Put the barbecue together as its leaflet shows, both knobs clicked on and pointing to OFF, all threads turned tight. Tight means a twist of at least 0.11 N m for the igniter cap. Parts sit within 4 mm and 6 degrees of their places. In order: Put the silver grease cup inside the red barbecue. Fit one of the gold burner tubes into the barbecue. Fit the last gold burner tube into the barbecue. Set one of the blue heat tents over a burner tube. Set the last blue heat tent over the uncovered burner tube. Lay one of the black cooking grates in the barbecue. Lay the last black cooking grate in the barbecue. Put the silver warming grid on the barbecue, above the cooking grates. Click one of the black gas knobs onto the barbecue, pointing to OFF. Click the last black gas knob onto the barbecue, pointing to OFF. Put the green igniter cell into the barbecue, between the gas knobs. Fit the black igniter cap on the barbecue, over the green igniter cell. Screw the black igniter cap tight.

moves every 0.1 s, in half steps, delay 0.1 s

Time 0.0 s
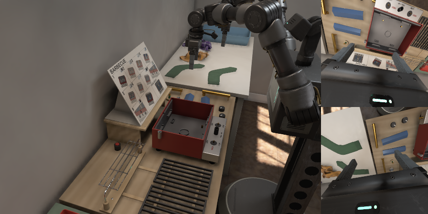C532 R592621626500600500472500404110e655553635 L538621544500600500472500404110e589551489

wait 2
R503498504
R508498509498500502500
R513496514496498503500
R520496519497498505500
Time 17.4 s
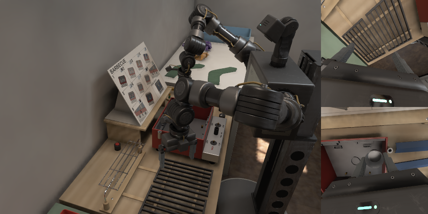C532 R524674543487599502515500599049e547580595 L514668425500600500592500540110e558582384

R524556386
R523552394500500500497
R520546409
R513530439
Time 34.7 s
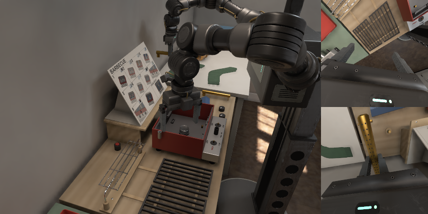C532 R514646639500600500472500404021e572562649 L514627425500600500592500540110e558540384

R506498489500492500500
R511502472500482500500
R520506445500464500500
R528510422500448500500
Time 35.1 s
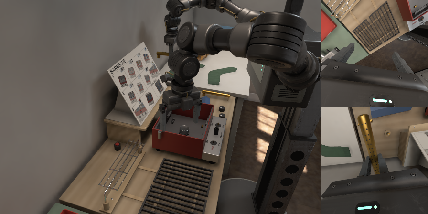C532 R516647634500600501484501401021e573562649 L514626425500600500592500540110e558540384

R534512400498434500500
R536514388498428500500e480490481
R533518384500426498500
R529518381500424498500
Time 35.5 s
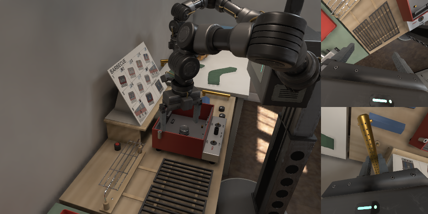C532 R523650612499600501532501405021e569560646 L515626425500600500592500540110e558540384

R522520380500424498500
R517520381498424500500
R512520380498424500500e436498427
R508520379500424500500e434494419
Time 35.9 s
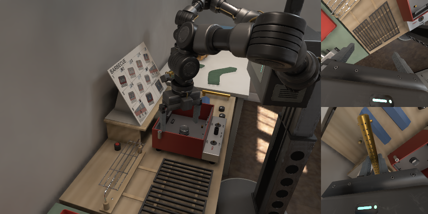C532 R526655588500600500576500435021e557560635 L514626425500600500592500540110e558540384

R504522379500426500500e432502405
R500524378500426500500e435510402
R498522378498426500500e442508397
R498522380498424500500e449510391 L500500500
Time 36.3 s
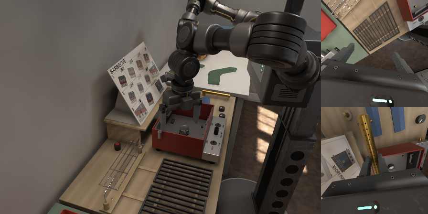C532 R527660564500600500598500482021e544561614 L514627425500600500592500540110e558540384

R498522380500424500500e455510388
R498522380500426500500e462514383
R498522378500426500500e470514381
R498522378498426500500e479514384
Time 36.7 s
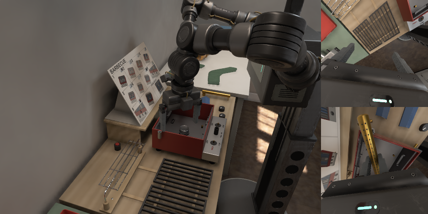C532 R526665539500600500594500534021e536564591 L514627425500600500592500540110e558540384

R498522378498424500500e486514383
R498522380498424500500e495512377
R498524380500424500500
R499524382498428502500
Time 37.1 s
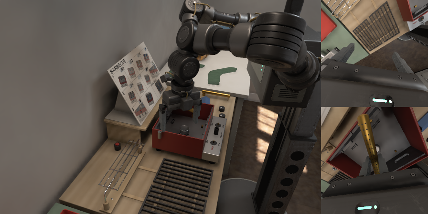C532 R525669515501600500564499577021e534567566 L514626425500600500592500540110e558540384

R499530396498436502500
R499536419498450502500e510546421
R499538453500470500500e504544457
R499532482e501534482
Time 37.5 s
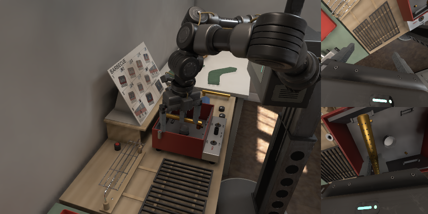C532 R525676497500600500533500595021e536574549 L514627424500600500592500540110e558540384

R498520500
R500506502
hold
hold
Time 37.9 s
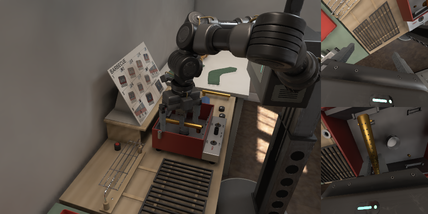C532 R525679497500600500532500595021e536577549 L514626425500600500592500540110e558540384

R500498500500498500500
hold
hold
hold
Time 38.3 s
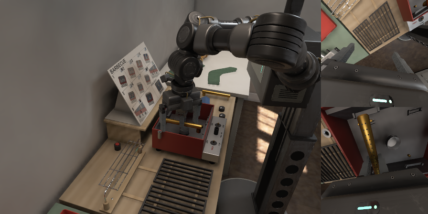C532 R525679497500600500531500595021e536576549 L514626425500600500592500540110e558540384

R500508502
R500516502e495522507
R500524500e495532505
R498524500e496530503
R500526502e498526500
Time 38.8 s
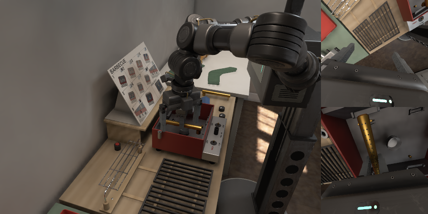C532 R525683497500600500531500595021e536582549 L514626425500600500592500540110e558540384

R500526502
R500526502
R500526500e500530500
R500526500e498536502
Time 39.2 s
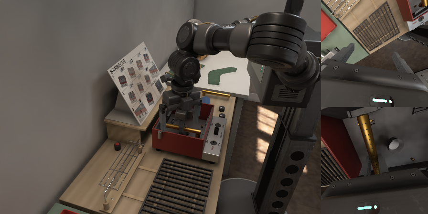C532 R525688498500600500531500595021e536587549 L514626425500600500592500540110e558540384

R498526502e499536504
R498528502e500532500
R498528500e504522499
R502526500e504522497
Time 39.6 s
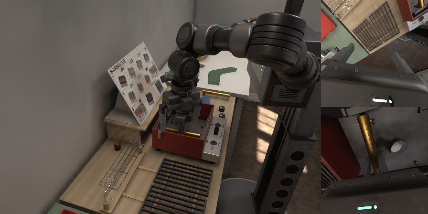C532 R524694498500600500531500595021e536593549 L514626425500600500592500540110e558540384

R502524500e502528500
R500522500e502528502
R500518502e502524502
R500512502500500500500
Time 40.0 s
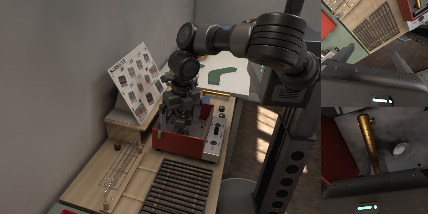C532 R525699498500600500531500595021e536598549 L514626425500600500592500540110e558540384

hold
hold
hold
R500504502
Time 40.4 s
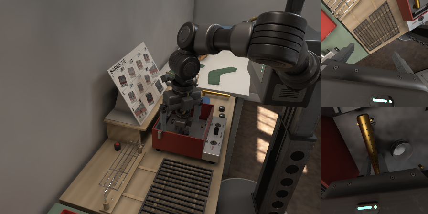C532 R525699498499600500531501595021e536599549 L515626425500600500592500540110e558540384

R500498502
R501494504
R501490504
R500490502
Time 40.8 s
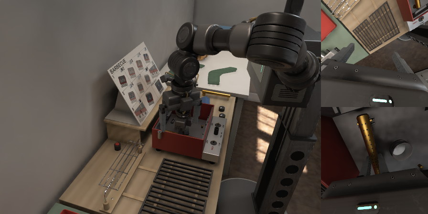C532 R525698498500600500531500595021e536598550 L514627425500600500592500540110e558540384

hold
R500502502
R500508502
R500512502
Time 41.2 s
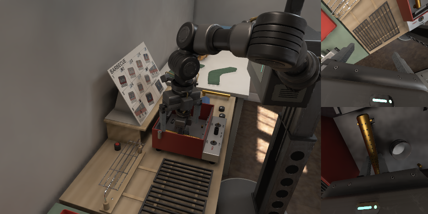C532 R525698498500600500531500595021e536598550 L514626425500600500592500540110e558540384

R500510502
R500506502
hold
hold
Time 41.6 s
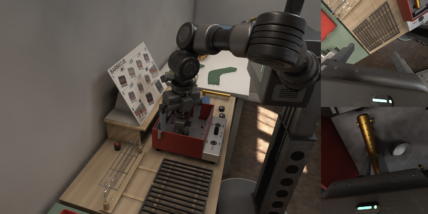C532 R525700498501600499532500595021e536599550 L514626425500600500592500540110e558540384

hold
R500502502500498500500
hold
R500502502500498498500
R500502502500498498500
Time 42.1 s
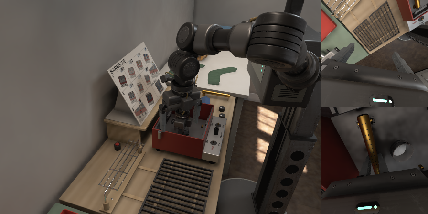C532 R525700498501600499531501595021e536600550 L514627425500600500592500540110e558540384

R500502502500500498500
hold
hold
R500500500500500500500
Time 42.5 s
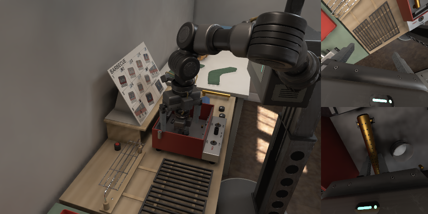C532 R525700498502600499531500595021e536600550 L514626425500600500592500540110e558540384

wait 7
R500498500500500500515
R500500500
hold
hold
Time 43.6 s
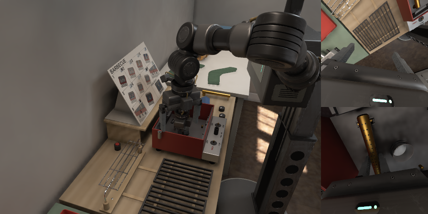C532 R525700498502600499531500595036e536600550 L514626425500600500592500540110e558540384

hold
R502496502
R502492502
R500480502500500498500
R500466502
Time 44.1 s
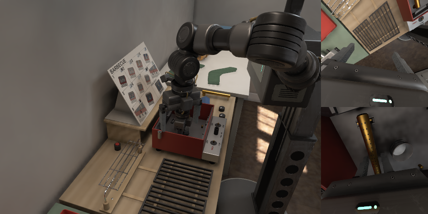C532 R525699498502600499531500595036e536598551 L514626425500600500592500540110e558540384

R500442502500500500500
R501416504501500504510
R506402519503512504500
R514404544503528504500e487426553
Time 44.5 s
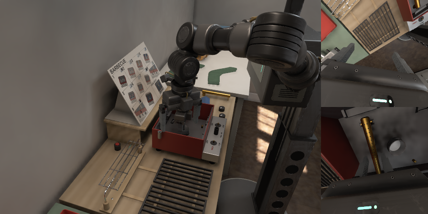C532 R525686499501600499532501595045e534588554 L514627425500600500592500540110e558540384

R522428577502548502500e487432582
R531460604500564502500e489458604
R538486619500576500500e494474611
R539498623500578498500e501482614
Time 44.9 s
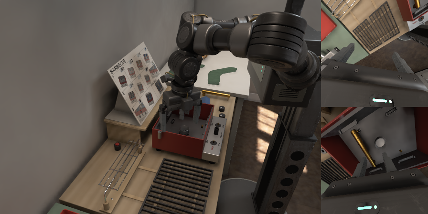C532 R530673515499600499563501578046e532578573 L514627425500600500592500540110e557540384

R539500623500578498500e507492617
R541502623500580498500e514500617
R541502621502580498500
R541502621502578498500
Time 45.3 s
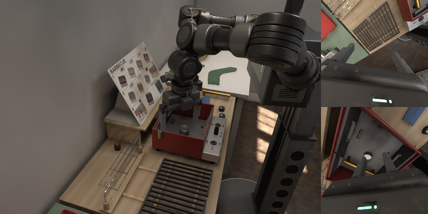C532 R538673539499600499594501534046e535577596 L514626425500600500592500540110e558540384

R543502622500578498500
R543502620500578498500
R546506616500578498500e555506612
R551510611502578500500e558506607
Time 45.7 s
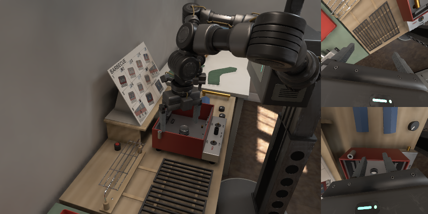C532 R546673563500600499598500480046e544579621 L514626425500600500592500540110e558540384

R555514608502578500500e566510602
R560516603500576500500e576512602
R566522602500578498500
R569526599500578498500
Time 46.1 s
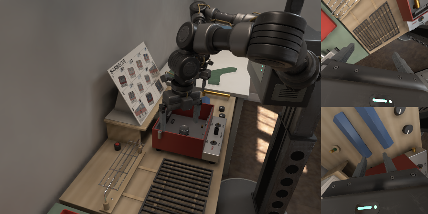C532 R557676584499600499573500432046e559581642 L514627425500600500592500540110e557540384

R574528594500576500500
R580532589500576500500
R583536586502578500500
R583538586502578500500
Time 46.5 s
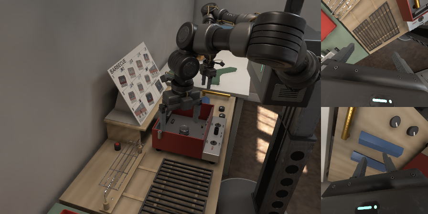C532 R572682603500600499528499404046e583588660 L514626425500600500592500540110e558540384

R580536581500574500500
R573532574500566500500
R558524558500552500500e631516529
R540516541500536500500
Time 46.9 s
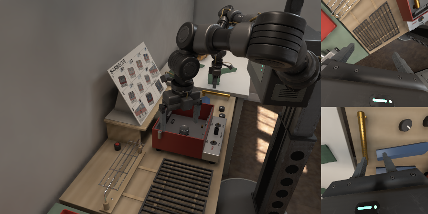C532 R588690619500600500479500402046e613592669 L514626425500600500592500540110e558540384

R520508523500520500500
R506504509
hold
hold
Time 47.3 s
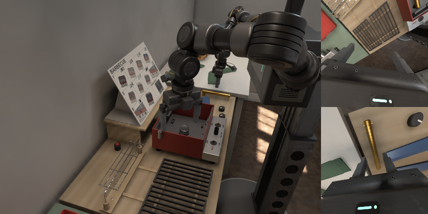C532 R592691623499600500466499406046e620593670 L514626425500600500592500540110e558540384

hold
hold
hold
hold
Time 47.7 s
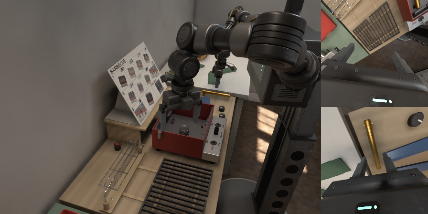C532 R592691623499600500466499406046e620593670 L514626425500600500592500540110e558540384

R500510498
R500524500
R502544502
R500558502
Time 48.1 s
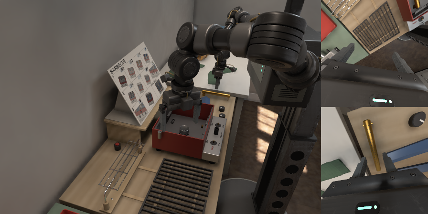C532 R592696623499600500466499406046e618594670 L514626425500600500592500540110e558540384

R500562502
R500554500500500500500
R500538500
R502524498
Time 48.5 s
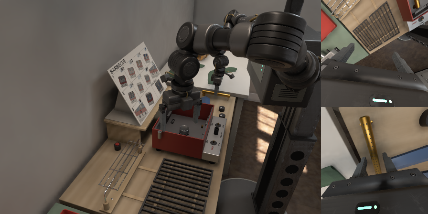C532 R592707624500600500466500406046e614599669 L514626425500600500592500540110e558540384

R502512500
R500504500
hold
hold
R500500500500500500463
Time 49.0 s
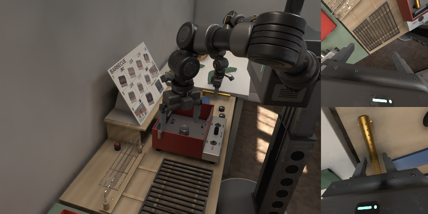C532 R592708624500600500466500406046e613599669 L514626425500600500592500540110e558540384

hold
hold
hold
hold
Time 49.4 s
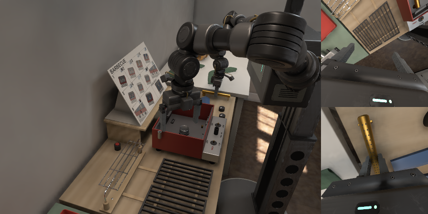C532 R592708624500600500466500406021e613599669 L514626425500600500592500540110e558540384

hold
R500494500
R500488500
R495476495500494500500
R487462486500484500500
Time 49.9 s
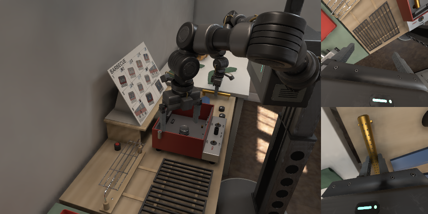C532 R592706623500600500468499405021e614598669 L514626425500600500592500540110e558540384

R475452472500466500500
R460450459502448500500
R447450447502432500500
R438448438500424500500
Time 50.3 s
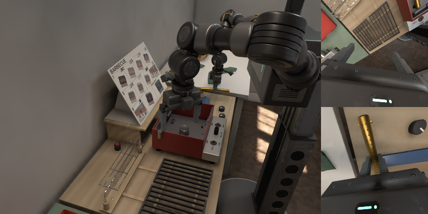C532 R585697616500600500500500400021e603597667 L515626425500600500592500540110e558540384

R437446436500420500500
R437446436500420500500
R439444434500420500500
R439446434500420500500e389448437
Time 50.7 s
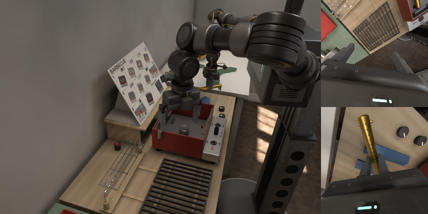C532 R572686603500600499553500415021e581594658 L514626425500600500592500540110e558540384

R439446434502420500500e392442433
R439448436502422500500e410440433
R442452429500420500500e417436428
R448462428500420500500e425444424
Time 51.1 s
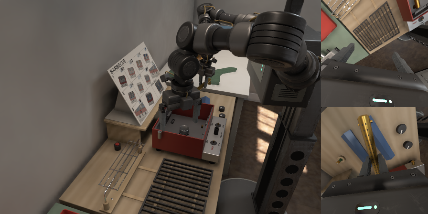C532 R560676589500600500590500456021e561582644 L514626425500600500592500540110e557540384

R449466424500420500500e433460423
R450470418498422500500e441472421
R456478415498422500500e444478419
R459482410498420500500
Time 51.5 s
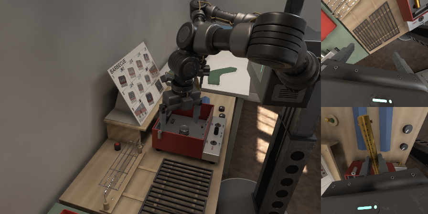C532 R550670573500600500599500511021e549575628 L514626425500600500592500540110e558540384

R462488407500420500500
R466494405500420500500
R468496402500420502500
R470498402498420500500e466496405
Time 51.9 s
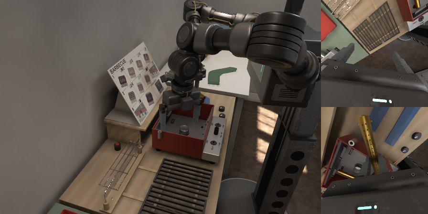C532 R543668554500600500578499562021e539574609 L514626425500600500592500540110e558540384

R470500404498424500500e472494405
R471502412498430500500
R477516429500442502500
R485542452500460502500
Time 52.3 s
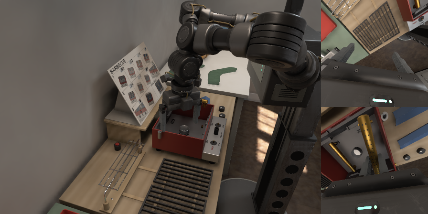C532 R537669537500600500540500592021e534574591 L514626425500600500592500540110e558540384

R493556475498478500500
R497550492498492500500
R500534502
hold
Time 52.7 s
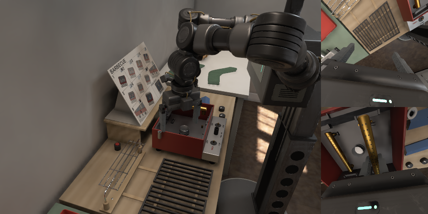C532 R536679533500600500531500595021e533582587 L514626425500600500592500540110e558540384

R502502500
hold
hold
hold
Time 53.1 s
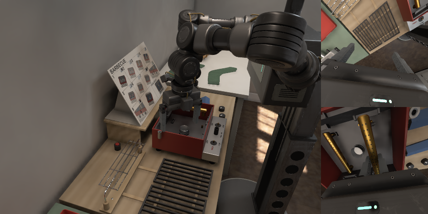C532 R536680533500600500531500595021e533582587 L514626425500600500592500540110e558540384

hold
hold
R500498500
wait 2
R500510502
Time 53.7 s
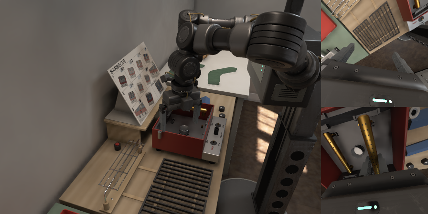C532 R536680533500600500531500595021e533582587 L514626425500600500592500540110e558540384

R500522502
R502534502
R502540500
R502544500
